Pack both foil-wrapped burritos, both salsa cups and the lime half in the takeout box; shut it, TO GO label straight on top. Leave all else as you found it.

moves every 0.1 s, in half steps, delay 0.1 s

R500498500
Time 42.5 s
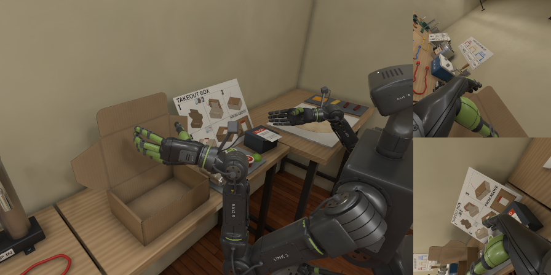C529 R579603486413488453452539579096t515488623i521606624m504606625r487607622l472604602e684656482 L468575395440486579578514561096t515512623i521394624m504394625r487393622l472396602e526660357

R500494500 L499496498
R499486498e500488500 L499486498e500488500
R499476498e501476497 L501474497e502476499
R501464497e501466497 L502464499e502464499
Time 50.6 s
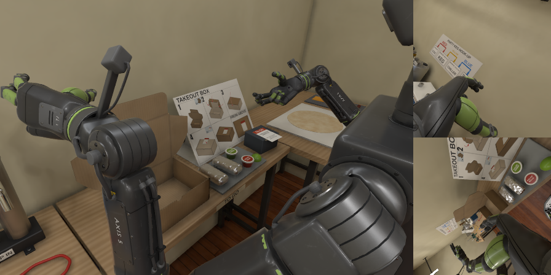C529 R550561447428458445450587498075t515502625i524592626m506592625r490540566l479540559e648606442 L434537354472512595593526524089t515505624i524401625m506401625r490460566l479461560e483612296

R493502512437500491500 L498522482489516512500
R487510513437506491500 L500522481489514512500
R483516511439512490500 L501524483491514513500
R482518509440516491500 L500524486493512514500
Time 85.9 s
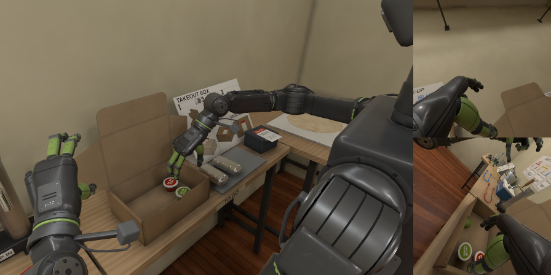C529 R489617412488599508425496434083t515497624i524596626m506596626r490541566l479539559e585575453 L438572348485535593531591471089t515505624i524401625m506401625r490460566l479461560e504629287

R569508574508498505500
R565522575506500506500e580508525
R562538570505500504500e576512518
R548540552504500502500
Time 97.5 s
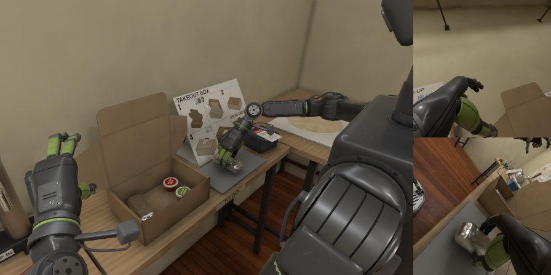C529 R521637452481597512434497425050t515513624i524577625m506577625r490540561l479540554e618582460 L438572348485535593531591471089t515505624i524401625m506401625r490460566l479461560e504629287

R452426459e460474504
R445430452498500501500e449476502
R440436448497500502500r500501498l500501498e440476498
R438446447
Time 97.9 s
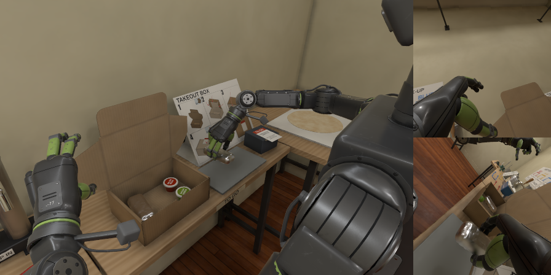C529 R509623442480597510434494425050t515513625i523577625m506578625r490540558l479540552e607577460 L438572348485535593531591471089t515505624i524401625m506401625r490460566l479461560e504629287

R431462444494502506500
R429478441492502510500r500501499l500501499
R427490438490502511500
R428496439491502508500e433508474
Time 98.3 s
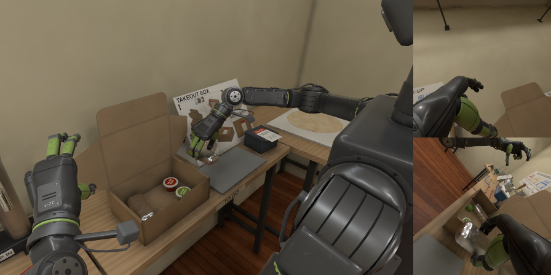C529 R492618429475597506434487426050t515513625i523577625m506578625r490542557l478541551e593577456 L438572348485535593531591471089t515505624i524401625m506401625r490460566l479461560e504629287

R425498439491502508500r499501499e433508469
R425500439492504510500e432510465
R427504438494502506500e431508459
R431504440496500505500
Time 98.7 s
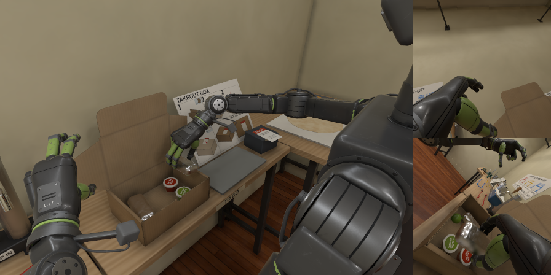C529 R475618415470596500434479428050t515513625i523577625m506578625r490542556l478541551e577579448 L438572348485535593531591471089t515505624i524401625m506401625r490460566l479461560e504629287

R443504451
R460502467499502503500
R482500483
hold
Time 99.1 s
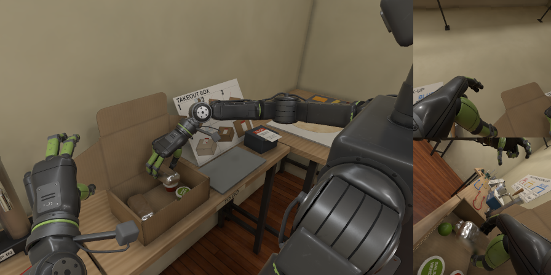C529 R465620407469595499433478429050t515513625i523577625m506578625r490542556l478541551e568580441 L438572348485535593531591471089t515505624i524401625m506401625r490460566l479461560e504629287

R504496500
hold
R503500501
R503522501
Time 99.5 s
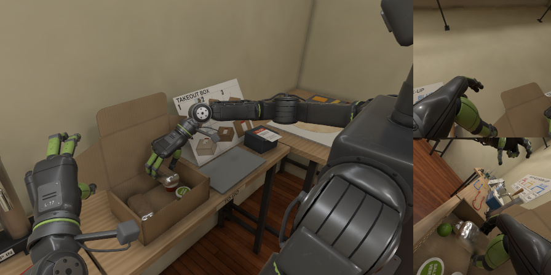C529 R465620407469595499433478429050t515513625i523577625m506578625r490542556l478541551e568580441 L438572348485535593531591471089t515505624i524401625m506401625r490460566l479461560e504629287

R503546501
R503570501
R503584501e499544479
R503580501e498540478
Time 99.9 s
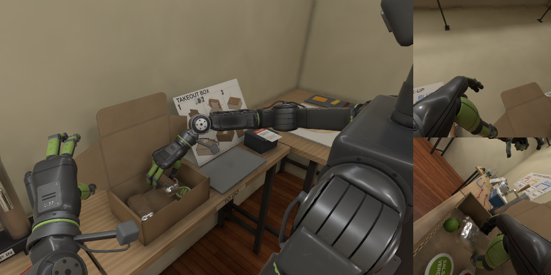C529 R465635407469595499433478429050t515513625i523577625m506578625r490542556l478541551e568588438 L438572348485535593531591471089t515505624i524401625m506401625r490460566l479461560e504629287

R503560501e497532481
R503538501e497522485
R503522501e498512489
hold
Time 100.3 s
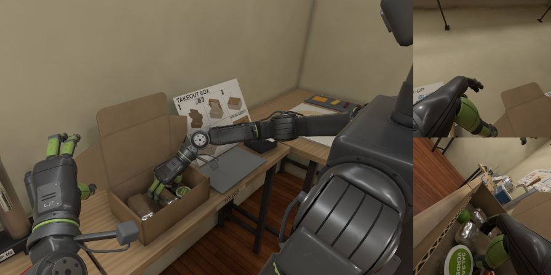C529 R465646408469595499433478429050t515513625i523577625m506578625r490542556l478541551e568594435 L438572348485535593531591471089t515505624i524401625m506401625r490460566l479461560e504629287

R504500500
hold
hold
R503498501t500506500i500497500m500497500 L501494521496496498500
Rt501500500i501500500m500499500 L498490544493490497500
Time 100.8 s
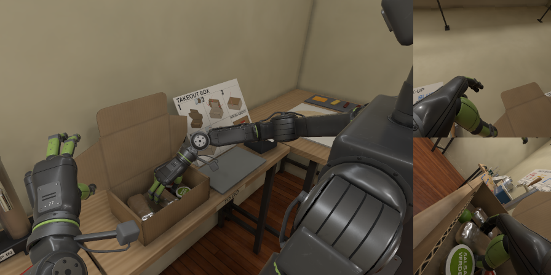C529 R465646407469595500433478429050t515513625i523578625m506578625r490542556l478541551e568593435 L438572350484536592532590470089t515505624i524401625m506401625r490460566l479461560e504628287

Rt500498500i500502500m500502500 L497488562491488497500
R503496501t500496500i500504500m500504500 L497486569491486497500
R502482499t500490500i499511500m500512500r500499502l500499501 L497484569491484501500
R503462501t500482499i500518500m500521499r501497503l501498505 L496486567492482503500
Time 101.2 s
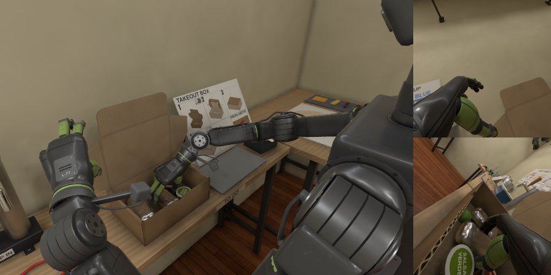C529 R465644407469595500433478429060t515508625i523583625m506583626r490542556l478541551e568593435 L436570364476543587537587467089t515505624i524401625m506401625r490460566l479461560e499626290

R510440505499502503500t500487500m500516500r500499506l500499504 L497488566493482504500
R521424510498506504500r500499504l501498504 L498490568494484506500
R528418518498512497500m500501500r500500503l500499504e523448543 L500490571495484510500
R534422523496518486500r500500502l501499504 L503494574496482512500
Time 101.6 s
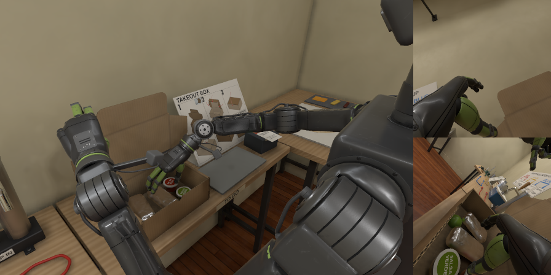C529 R468630410469595500430477432088t515495625i524598625m506599626r490540562l479539556e572585443 L435568379463545581536587468089t515505624i524401625m506401625r490460566l479461560e497626302

R539424532497524481500r500500502l500501503 L506498572498482511500
R543428537498528478500r500500502l500500502 L510500572499480513500
R538446533499530484500r500500502l500500501 L514504574500480514500e535508573
R530466524500532493500r500500502 L517508575500482514500e531506556
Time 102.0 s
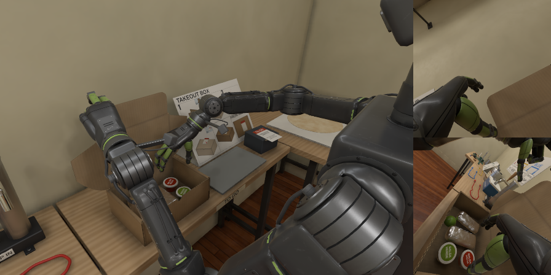C529 R477615417482598503415487449088t515495625i524598625m506598625r490540564l478539559e578572450 L436569396448542574532590471089t515505624i524401625m506401625r490460566l479461560e503628319

R520478516501526497500 L516508561498486511500e523504540
R514484510501518497500r500500501 L515506545500488507500e517502530
R508490505502510499500 L508502523500494504500e510500515
Le503500505
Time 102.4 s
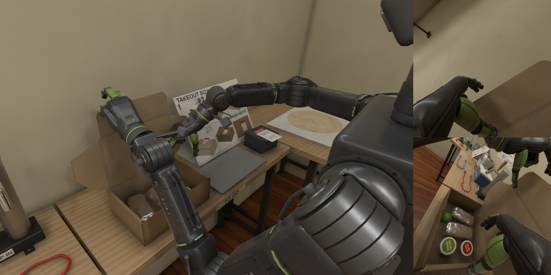C529 R480612420485599506408488462088t515495625i524598625m506598625r490540566l478539559e581568452 L438570407439539569529592473089t515505624i524401625m506401625r490460566l479461560e507629326

hold
hold
hold
hold
hold
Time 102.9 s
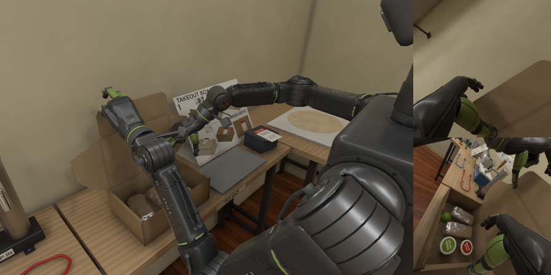C529 R480612420485599507408488462088t515495625i524598625m506598625r490540566l478539559e581568452 L438570406439539569528592473089t515505624i524401625m506401625r490460566l479461560e507629326

R503498498
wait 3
R508494505501508502500 L498512504e497502488
R515488512504516502500 L493526507e495504477
R522482519505524504500 L493530507502500503500e501506480
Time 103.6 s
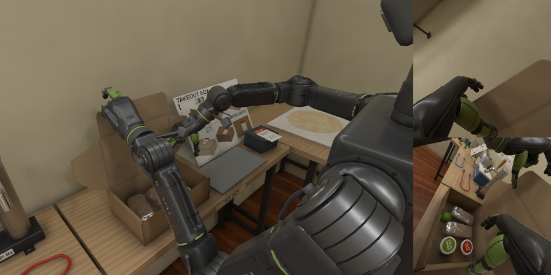C529 R481611421484598508407488465088t515495625i524598625m506598625r490540566l478539559e582567453 L437573407439539569528592473089t515505624i524401625m506401625r490460566l479461560e506629323

R527480523507530507500 L497524502507500507500e512510485
R530480524509530511500 L503518498514500515500e522516486
R531480525509530513500 L510514494520500520500e530520483
R531480525510530515500 L517512486523500525500
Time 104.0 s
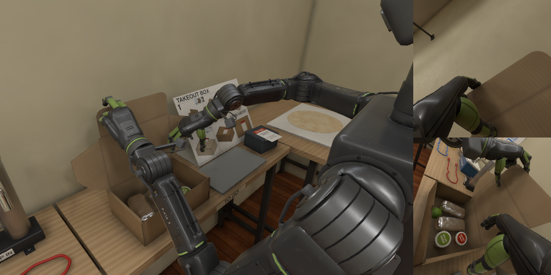C529 R486608427481597517403483485088t515495625i524598625m506598625r490540566l478539559e589565457 L437577407437528572521596480089t515505624i524400625m506401625r490460566l479461560e510632319

R528480525510530520500 L522516479523500525500
R525482524511528521500e527512509 L525520477523500525500i500504501
R525484524511526521500e523514506 L524524478523498525500
R522484524511524524500e523516506 L524534478519498521500i500508502
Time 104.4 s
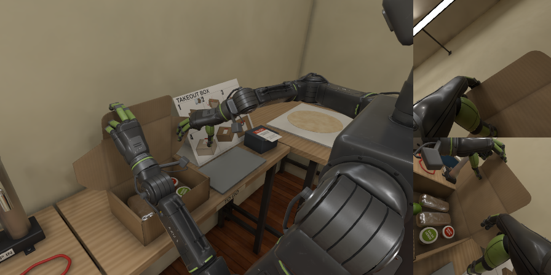C529 R492603433471591530405469505088t515495625i524598625m506598625r490540566l478539559e595567458 L442579403434502575502600499091t515505624i524397624m506401625r490460566l479461560e518636315

R520486523509522525500e518524503 L525544477515500516500i500509502
R516484525510522527500 L520554480510500512500i500514503
R513486527508520528500 L515564486504500507500i500518504m500503500
R509488532508518531500 L508570490i499521505
